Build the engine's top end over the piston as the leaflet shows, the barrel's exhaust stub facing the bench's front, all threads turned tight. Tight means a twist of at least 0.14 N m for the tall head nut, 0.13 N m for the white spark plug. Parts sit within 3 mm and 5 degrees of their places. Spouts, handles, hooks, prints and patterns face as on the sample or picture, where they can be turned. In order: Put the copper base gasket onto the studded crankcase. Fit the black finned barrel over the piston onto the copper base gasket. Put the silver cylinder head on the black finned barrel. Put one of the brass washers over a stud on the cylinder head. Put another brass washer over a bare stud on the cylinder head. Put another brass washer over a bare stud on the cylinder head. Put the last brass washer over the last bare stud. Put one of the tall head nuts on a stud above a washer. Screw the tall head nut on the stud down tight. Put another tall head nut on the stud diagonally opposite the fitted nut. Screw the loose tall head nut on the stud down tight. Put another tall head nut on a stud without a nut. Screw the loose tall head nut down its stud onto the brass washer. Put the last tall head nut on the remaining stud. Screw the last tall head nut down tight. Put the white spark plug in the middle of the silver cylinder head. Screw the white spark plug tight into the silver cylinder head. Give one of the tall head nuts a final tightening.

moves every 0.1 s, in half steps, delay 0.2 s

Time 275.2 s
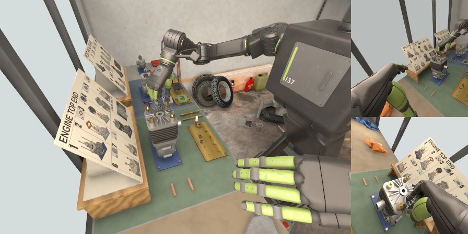C540 R482589381500600500433501426012t513527625i515564625m506543574r490540566l479539560e528574459 L540563288481586547596526490096t508530614i522383619m504382624r486381617l462377585e643548241

R510498540
R474498538
R455500513
R456500485
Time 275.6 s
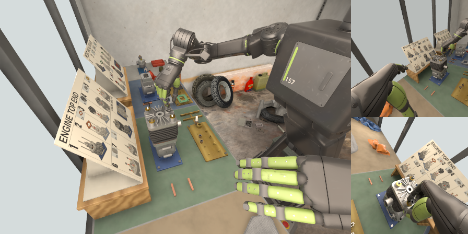C540 R488588383500600500434500425011t515529624i516568626m506543574r490540566l479539560e531574464 L541563287480586547596527491096t508530614i522383619m504382624r486381617l462377585e643548241

R493500462t500499500
R528496463
R539496484t502502500
R532498504t506505500
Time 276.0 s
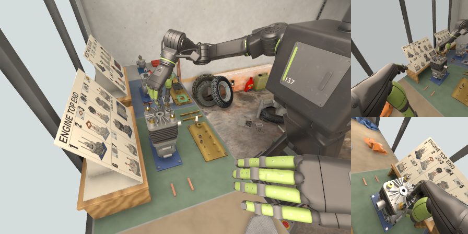C540 R482589381500600500433500426012t513527624i515565626m506543574r490540566l479539560e528574459 L540563288481586547596526490096t508530614i522383619m504382624r486381617l462377585e643548241

R507498518
R489498522t501501500
R488500516
hold
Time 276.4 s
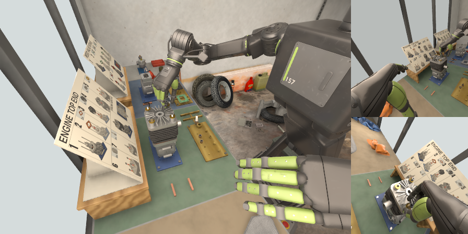C540 R487588380500600500433500426010t516529624i515565626m506543574r490540566l479539560e529574461 L541563287481586547596527491096t508530614i522383619m504382624r486381617l462377585e643548241

hold
hold
hold
hold
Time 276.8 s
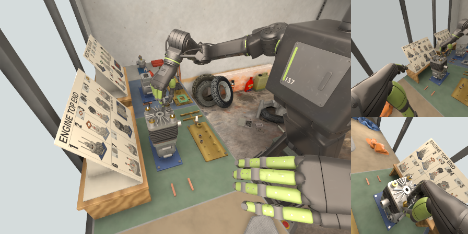C540 R485589382500600500433500426010t516529624i515565626m506543574r490540566l479539560e529574462 L540563287481586547596527490096t508530614i522383619m504382624r486381617l462377585e643548241

R500498500500486500500
R500498500500472500500
R502496501498458499500
R502496501498446499500
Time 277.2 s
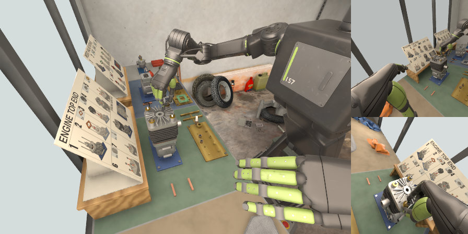C540 R486589382500600501439500421010t516529624i515565626m506543574r490540566l479539560e529574462 L540563287481586547596527490096t508530614i522383619m504382624r486381617l462377585e643548241

R502498501500432500500
R503498502499426502500
R502498501499450502500
hold
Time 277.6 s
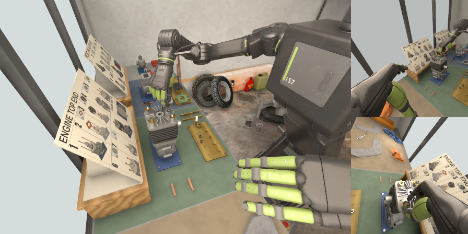C540 R486588382501600501471501404010t516529624i515565626m506543574r490540566l479539560e528574460 L540563287481586547596527490096t508530614i522383619m504382624r486381617l462377585e643548241

hold
R503498502500500500500
hold
hold
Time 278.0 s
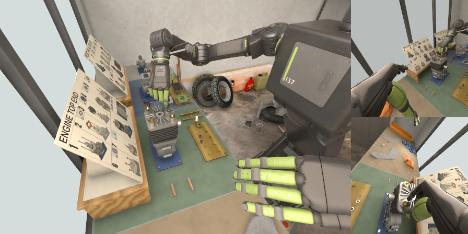C540 R485588381500600500493500400010t516529624i515565626m506543574r490540566l479539560e527573457 L540563287481586547596527490096t508530614i522383619m504382624r486381617l462377585e643548241

Rt499504500i500494500
hold
Rt500504500i501493500
Rt500504500i501493500
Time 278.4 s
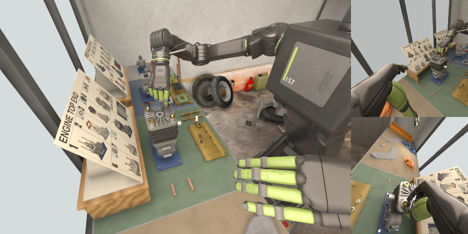C540 R486588382500600500493500400007t515531624i515562626m506543574r490540566l479539560e527573457 L540563287481586547596527490096t508530614i522383619m504382624r486381617l462377585e643548241

Rt500504500i500498499
Rt501510497i502487495m500500499r500500499l500500499
Rt502521491i504477489m500500497r500500497l500500497
Rt503530486i506469484l501500497
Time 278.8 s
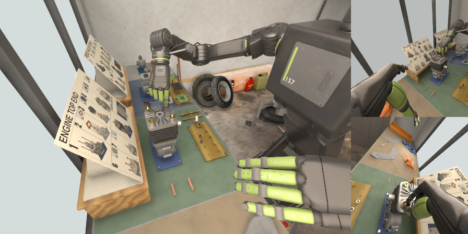C540 R486588381500600500493500400003t515533625i516559626m506543574r490540566l479539560e527573457 L540563287481586547596527490096t508530614i522383619m504382624r486381617l462377585e643548241

R503498502500502500500t503528487m500500497r500500497
R503496502500514500500t505528487m500500497r500500497l501501498
R503496502500526500500m500500497l501501498
R500498503500538500500m500500497r500500497l500500498
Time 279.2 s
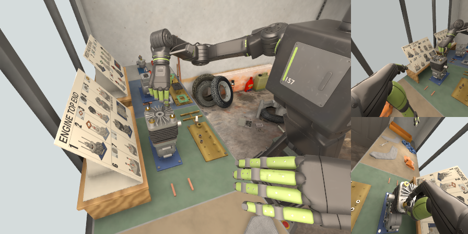C540 R486589381500600500491500400000t513535624i517557625m506544571r490540562l479539557e527573457 L540563287481586547596527490096t508530614i522383619m504382624r486381617l462377585e643548241

R500498503500546500500t508528488m500500497l500500498
R500498503500550500500t509528487i505471485m500500497r500501497l500500498
R500498503500550500500
R500498503500550500500t511529487m500500497r500501498l500501498
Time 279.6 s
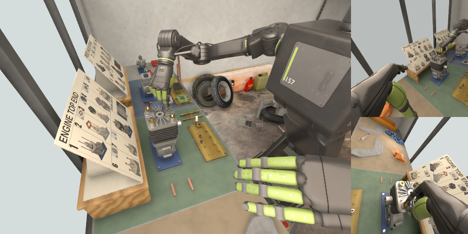C540 R486589381500600500462500408000t511536623i517556625m506544567r490540559l479540554e529574460 L540563287481586547596527491096t508530614i522383619m504382624r486381617l462377585e643548241

R502498504502550501500
R502498504502550501500
R502498504500546500500t513529487m500501499r499501499l500501499
R501496506500530500500
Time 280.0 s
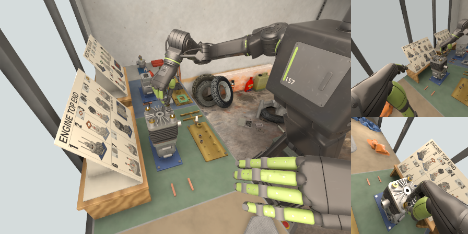C540 R486589381500600500431500428000t510536623i517556625m506544564r490541557l479541552e529574462 L540563287481586547596527491096t508530614i522383619m504382624r486381617l462377585e643548241

hold
R502498504
Rt515529487i505473486r500501499
R502498504500502500500
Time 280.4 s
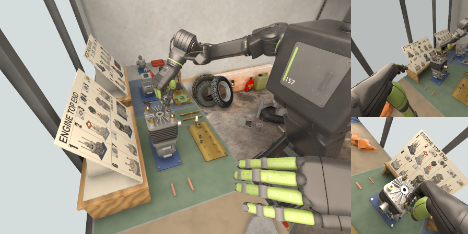C540 R486588381500600500419500442000t510535623i517555625m506545563r490542556l478542551e529574460 L540563287481586547596527491096t508530614i522383619m504382624r486381617l462377585e643548241

R502498504500514500500
R502498504500526500500
R502498504501538498500
R502498504501544498500e485494476
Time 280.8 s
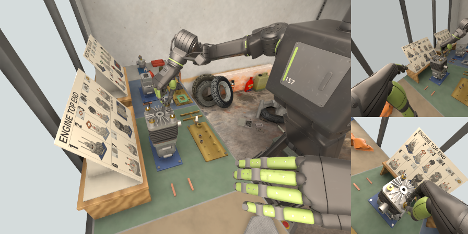C540 R485588381500600500415499448000t511535624i517556625m506545563r490543556l478542551e528574460 L540563287481586547596527490096t508530614i522383619m504382624r486381617l462377585e643548241

R502498504500530500500t515530486
hold
hold
R502498504500502500500
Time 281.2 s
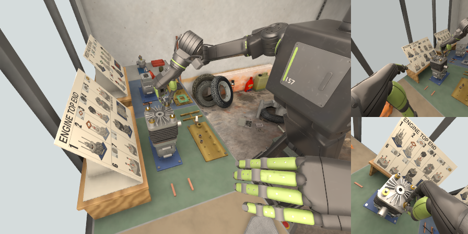C540 R485588381500600499405500470000t512535624i517556625m506545563r490543556l478542551e526574456 L540563287481586547596527491096t508530614i522383619m504382624r486381617l462377585e643548241

R503498502500508500500
R503498502501518498500
R502498504501526498500t516530486i505473487
R503498502502528501500
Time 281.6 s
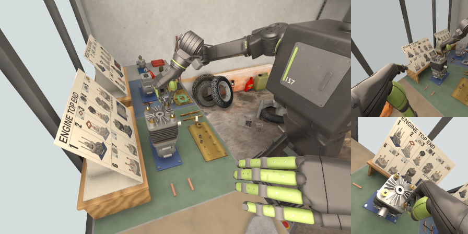C540 R485589381500600500403500476000t512535624i517556625m506545563r490543556l478542551e526574455 L540563287481586547596527490096t508530614i522383619m504382624r486381617l462377585e643548241

R503496502502518501500
hold
hold
R503498502500512500500t517530485
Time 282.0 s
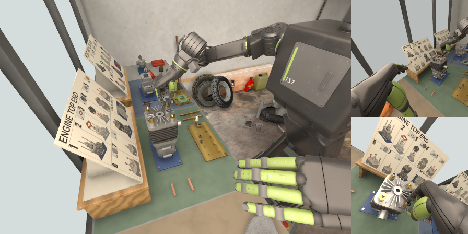C540 R485588381500600500401500489000t512535624i517556626m506545563r490543556l478542551e524574452 L540563287481586547596527490096t508530614i522383619m504382624r486381617l462377585e643548241

R503498502500522500500e491492488
R503498502500516500500
hold
hold
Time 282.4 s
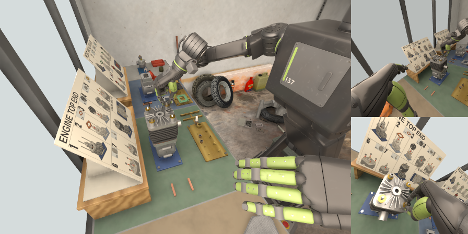C540 R485588381500600500400500498000t513535624i517556626m506545563r490543556l478542551e524573450 L540563287481586547596527490096t508530614i522383619m504382624r486381617l462377585e643548241

R503498502500512500500e494488495
R503498502500522500500e490478490
R502498504500518500500
hold
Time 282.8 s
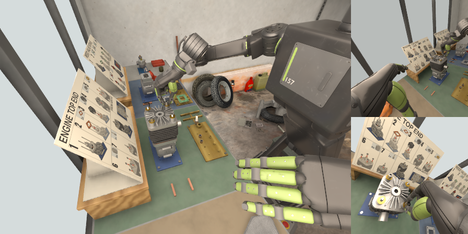C540 R486588381499600500400499504000t513535623i517556626m506545563r490543556l478542551e523572450 L540563287481586547596527490096t508530614i522383619m504382624r486381617l462377585e643548241

hold
hold
Rt513523490i503478490e497492500
R503498502501500498500t505508498i501492498
Rt500499500i499501500e498488503
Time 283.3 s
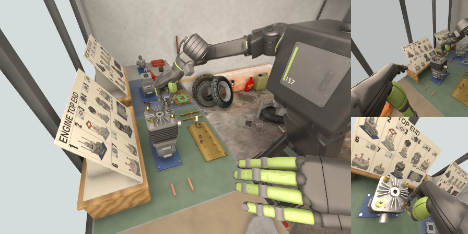C540 R485588381499600500400499509000t513535624i517556626m506545563r490543556l478542551e522570449 L540563287481586547596527491096t508530614i522383619m504382624r486381617l462377585e643548241

R502498501500502500500t500497500i499503500e498484506
Rt501495500i499504499e498484506
R501500506500500500500t503493500i499507499m500498503r500498504l500498504
Rt503495501i498507499m500499507r500499503l500499503e500486507
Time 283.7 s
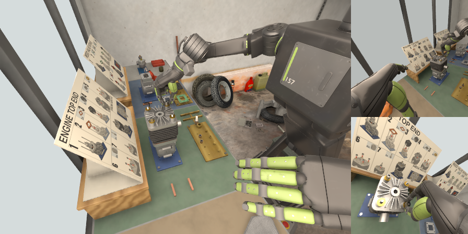C540 R486588381500600500400500509004t512533624i517559626m506545563r490543556l478542551e521567450 L540563287481586547596527491096t508530614i522383619m504382624r486381617l462377585e643548241

R500496503498500499500t502499501i499504500m500500506r500498506l501498506
R502484501498502499500i499500500m500500503r500499504l501500503e495472504
R503472502m500500502l500500503e494458505
R514454505500498500500m500500502r500500502l500500502e496446509
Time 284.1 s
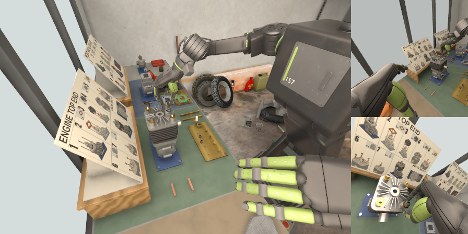C540 R486588382500600500400500509012t515528624i515566625m506543569r490541560l478540555e521565451 L540563287481586547596527490096t508530614i522383619m504382624r486381617l462377585e643548241

R530446507500496500500m500500502r500500502e499438514
R560462513500490500500m500500502r500500502e508438529
R588490519500486500500m500500502r500500502l501500501e519446542 Le498500499
R596518522500482500500m500500502r500500502e522472544
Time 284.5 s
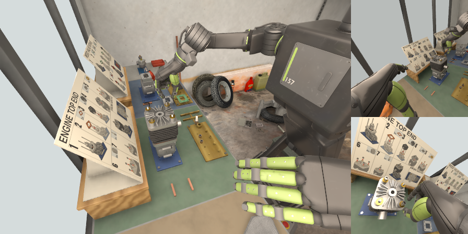C540 R490579382500600500400500507010t515529625i515565625m507543571r490540564l478540558e521550455 L540563287481586547596527490096t508530614i522383619m504382624r486381617l462377585e643548241

R590542523501480498500m500500502e522498541
R571566519500480497500
R551584516500482497500l500499501
R535594514498482499500
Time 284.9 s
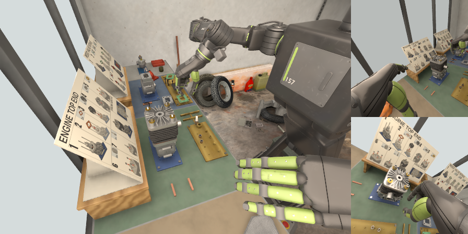C540 R507583386499600500400499495010t515529625i515565625m507543573r490540566l479540559e525547462 L540563287481586547596527490096t507530614i522383619m504382624r486381617l462377585e643548241

R528598513498482499500
R525598514500484500500
R523596512500484500500
R523598512498484499500
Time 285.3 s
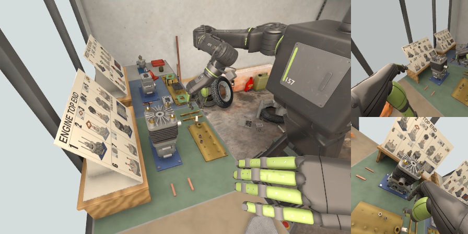C540 R516603389500600500402500482010t515529625i515565625m507543574r490540566l479539560e530557470 L540563287481586547596527490096t507530614i522383619m504382624r486381617l462377585e643548241

R522596511498484499500
R517590510499488502500
R511580506499494502500
R506562502
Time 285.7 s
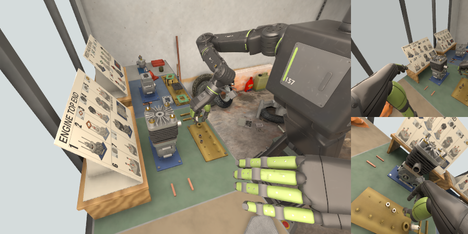C540 R520625391501600500405501470010t515529625i515565625m507543574r490540566l479539560e536566475 L540563287481586547596527490096t508530614i522383619m504382624r486381617l462377585e643548241

R503542502
R502520501500500500500
hold
hold
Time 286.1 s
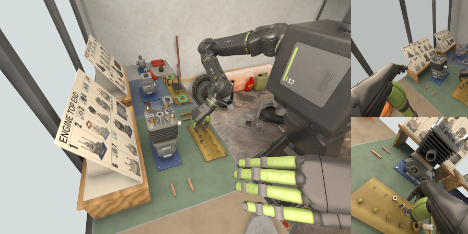C540 R522639392500600500405500467010t515529625i515565625m507543574r490540566l479539560e539573475 L540563287481586547596527491096t507530614i522383619m504382624r486381617l462377585e643548241

hold
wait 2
R502508501500496500500
R504518501499492502500
R504524501499492502500e501502498
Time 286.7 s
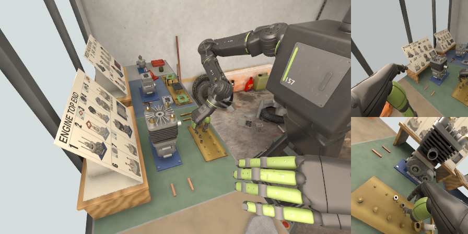C540 R522640392501600500406501467010t515529625i515565625m507543574r490540566l479539560e539573475 L540563287481586547596527490096t508530614i522383619m504382624r486381617l462377585e643548241

R503524502
R502520501500500500500
R502516501
R502508501
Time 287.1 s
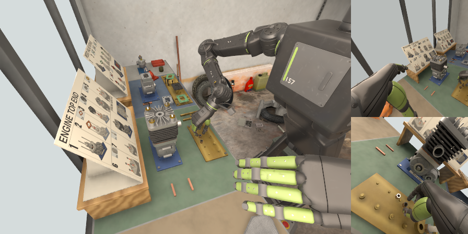C540 R522645391500600500407500463010t515529625i515565625m507543574r490540566l479539560e539574474 L540563287481586547596527490096t508530614i522383619m504382624r486381617l462377585e643548241

hold
hold
hold
Rt500506500i500496501
hold
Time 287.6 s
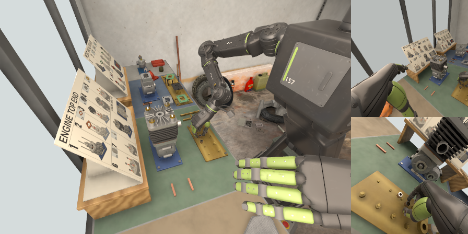C540 R522647391500600500407500463010t515529625i515565625m507543574r490540566l479539560e539575474 L540563287481586547596527490096t508530614i522383619m504382624r486381617l462377585e643548241

Rt500506500i501494500
Rt500506499i501492499
Rt500505500i501492500
Rt501506498i501493498r500500499l500500499
